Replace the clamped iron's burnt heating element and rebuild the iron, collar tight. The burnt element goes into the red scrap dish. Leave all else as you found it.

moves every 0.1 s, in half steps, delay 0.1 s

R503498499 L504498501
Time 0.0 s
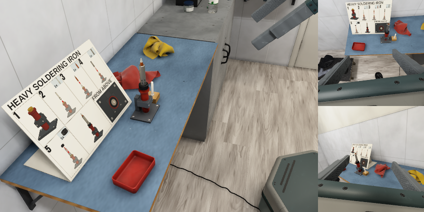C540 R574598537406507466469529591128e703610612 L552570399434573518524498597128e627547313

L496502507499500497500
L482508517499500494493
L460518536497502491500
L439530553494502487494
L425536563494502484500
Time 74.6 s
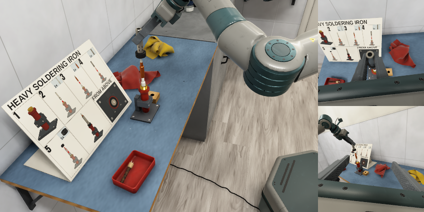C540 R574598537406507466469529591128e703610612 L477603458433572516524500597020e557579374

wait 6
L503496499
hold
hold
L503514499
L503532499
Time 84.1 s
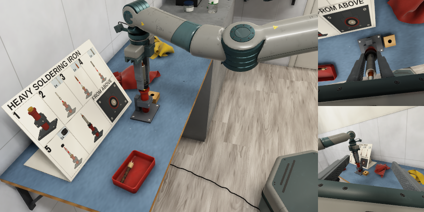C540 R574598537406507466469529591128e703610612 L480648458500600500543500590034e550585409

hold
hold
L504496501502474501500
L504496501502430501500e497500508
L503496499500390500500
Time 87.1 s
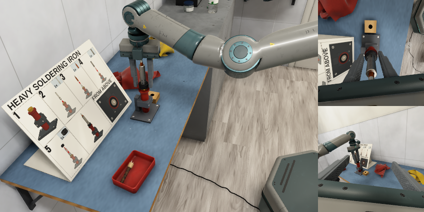C540 R574598537406507466469529591128e703610612 L480648458500600500600500494044e552597416

L503498499500382500500e502506518
L506498499500426500500
hold
hold
L503498499500498500460
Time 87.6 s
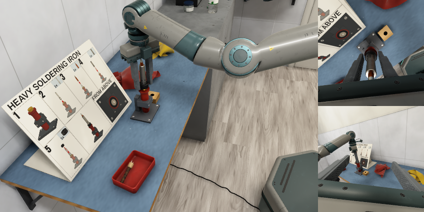C540 R574598537406507466469529591128e703610612 L480648458500600500578499562044e553599418

L503498499500500500460
L502498501500500500460
L502498501500502500490
L503498499500526500490
L503498499499570502490
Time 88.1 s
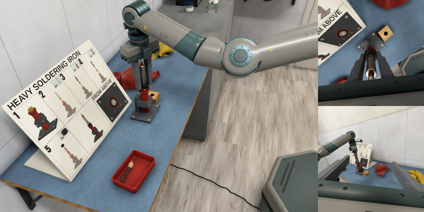C540 R574598537406507466469529591128e703610612 L480648458500600500578499563035e553599419

L503498499499610502500
L503498499499632502500
L503498499499640502500
L503498499500642500500
L503498499502642501500e494480491
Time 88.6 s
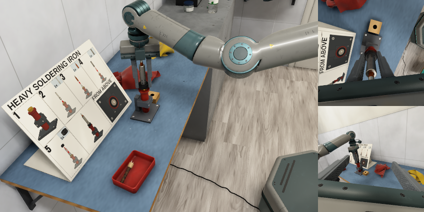C540 R574598537406507466469529591128e703610612 L480648458500600500600500496035e553597417

L503498499502642501500
L503498499502642501500
L504498501501642503500
L504498501501642503500
L504498501502642501500
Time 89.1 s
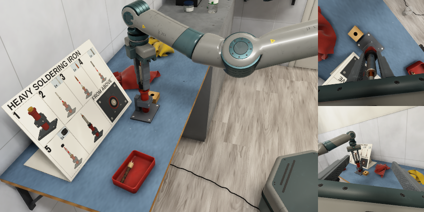C540 R574598537406507466469529591128e703610612 L480648458501600500547500412035e552594414

L504498501500642500500
L504498501500642500500e494478498
L504498501500642500500
L503498499500642500500
L503498499500642500500
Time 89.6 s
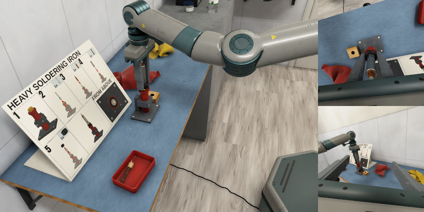C540 R574598537406507466469529591128e703610612 L480648458500600500439500421035e551590411

L503498499500642500500
L503498499500642500500
L503498499500644500500
L503498499500644500500
L503498499500642500500
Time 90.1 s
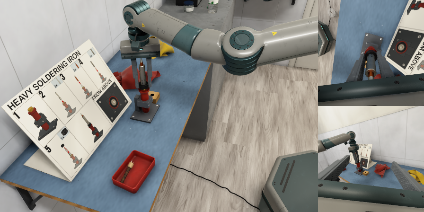C540 R574598537406507466469529591128e703610612 L480648458500600500400500502035e550589410

L503498499500642500500
L503498499500642500500
L503498499500642500500e498484503
L503498499500642500500
L503498499500642500500
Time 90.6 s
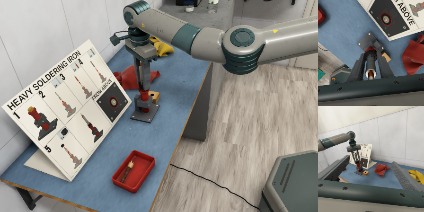C540 R574598537406507466469529591128e703610612 L480648458500600501461499592035e550586409

L503498499500642500500
L503498499500618500500
L503498499500574500500
hold
hold
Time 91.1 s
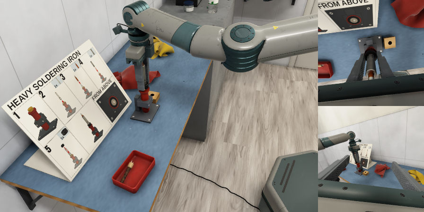C540 R574598537406507466469529591128e703610612 L480648458500600501541499591035e550585409

hold
hold
L503498499499500502510
hold
hold
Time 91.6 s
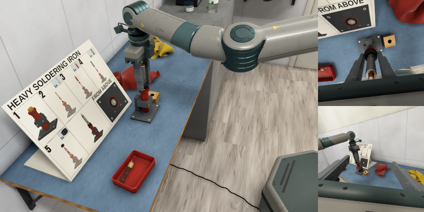C540 R574598537406507466469529591128e703610612 L480648458500600501543499590045e550585408

L503496499
L503496499500492500500
L503496499500454500500
L503498499500410500500
L503498499500376500500
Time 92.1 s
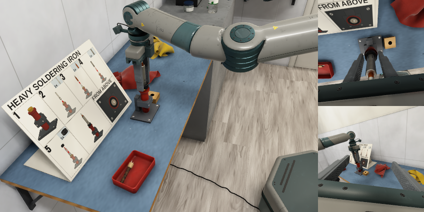C540 R574598537406507466469529591128e703610612 L480648458500600500530500595045e550585409

L503498499500362500500e499502512
L504498501500360500500
L503496499500358500500
L504496501500358500500
L503498499501358498500
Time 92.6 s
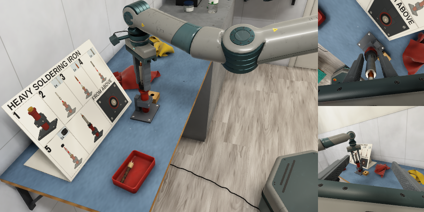C540 R574598537406507466469529591128e703610612 L480648458500600500436500577045e550587409

L503498499500358500500
L503498499500358500500
L503498499498358499500
L504498498500358500500e499508516
L504498501500358500500
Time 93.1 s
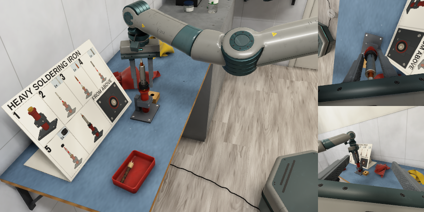C540 R574598537406507466469529591128e703610612 L480648458500600500404500473045e551590411

L503498499500358500500
L504498501501358498500
L503498499501358498500
L504498501500358500500e502508516
L503496499500358500500
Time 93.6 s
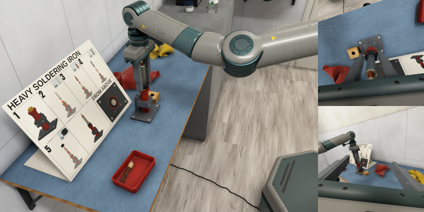C540 R574598537406507466469529591128e703610612 L480648458500600501474501403045e551593412

L504496498500358500500
L504496498500358500500
L504498501500358500500
L503498502500358500500
L503498499500358500500e501508520
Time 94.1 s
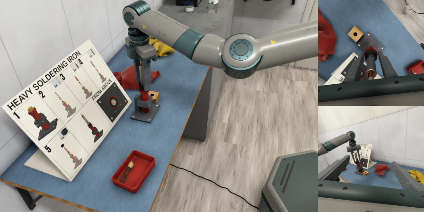C540 R574598537406507466469529591128e703610612 L480648458500600500570500429045e552596414

L504498498500358500500
L503498499500358500500
L503498499500358500500
L503498499500358500500
L503498499500366500500e503508521
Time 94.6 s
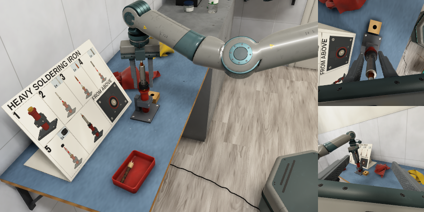C540 R574598537406507466469529591128e703610612 L480648458500600500599500515045e553598417

L503498499500404500500
L503498499500448500500
hold
L504496498500496500460
L504496498500500500460
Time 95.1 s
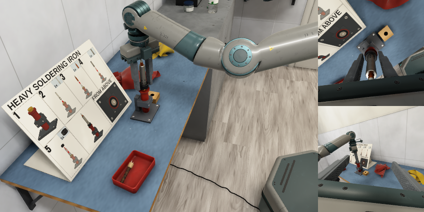C540 R574598537406507466469529591128e703610612 L480648458500600500578500563045e553599419

L503496499500500500460
L503496499500500500490
L503496499500508500490
L503496499500546500490
L503496499500590500500
L503496499500624500500
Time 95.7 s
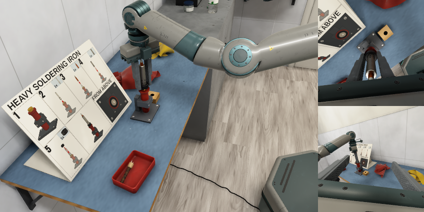C540 R574598537406507466469529591128e703610612 L480648458500600500582500557035e553599418

L503496499500638500500
L503496499500642500500e494476491
L503498499500642500500
L503498499500642500500
L503498499500642500500
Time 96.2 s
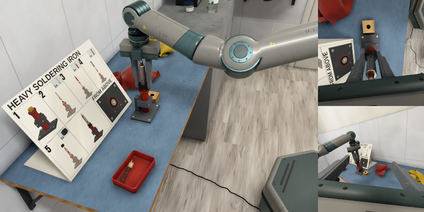C540 R574598537406507466469529591128e703610612 L480648458500600500590500456035e552596415

L503498499500642500500
L503498499500642500500
L503498499500642500500
L503498499500642500500
L503498499500642500500e495478497
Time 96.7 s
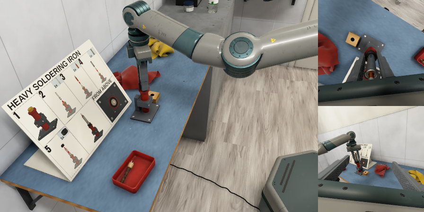C540 R574598537406507466469529591128e703610612 L480648458500600500518500402035e551594413

L503498499500642500500
L503498499500642500500
L503498499500642500500
L503498499500642500500
L503498499502642501500
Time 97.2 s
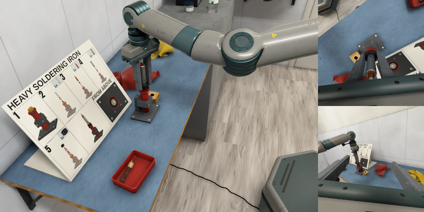C540 R574598537406507466469529591128e703610612 L480649458500600500418500443035e551590411

L503498499500642500500
L503498499500644500500
L503498499500644500500
L503498499500642500500
L503498499500642500500
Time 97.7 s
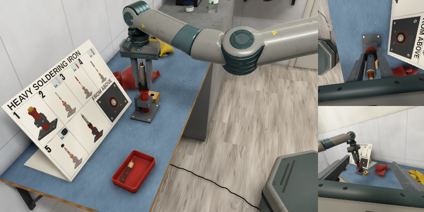C540 R574598537406507466469529591128e703610612 L480649458500600500406500533035e550589410

L503498499500642500500e497484505
L503498499500642500500
L503498499500642500500
L503498499500642500500
L503498499500636500500
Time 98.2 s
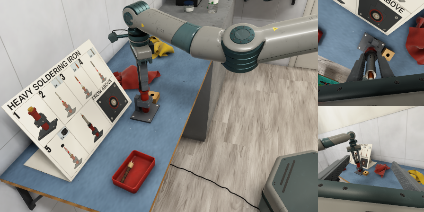C540 R574598537406507466469529591128e703610612 L480649458500600500481500598035e550586409

L503498499500596500500
L503498499500552500500
hold
hold
hold
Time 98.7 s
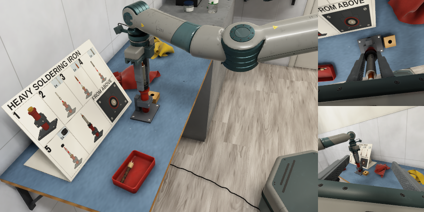C540 R574598537406507466469529591128e703610612 L480649458500600500542500591035e550585409

hold
L503496499500500500510
L503496499500500500509
hold
hold
L504498501500476500500
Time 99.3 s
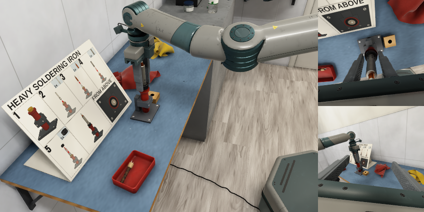C540 R574598537406507466469529591128e703610612 L479649458500600501543499590044e550585409

L504498501500430500500
L504498501500390500500
L503498499500368500500e499504512
L503498499500360500500
L503498499498358499500
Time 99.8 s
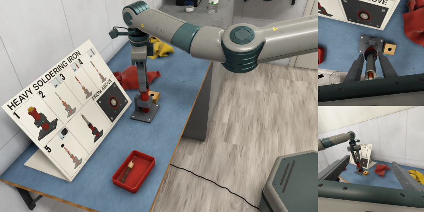C540 R574598537406507466469529591128e703610612 L480649458500600501483499598044e550586409

L503498499498358499500
L503498499498358499500
L504498498500358500500
L504496498500358500500e501506510
L504496498500358500500
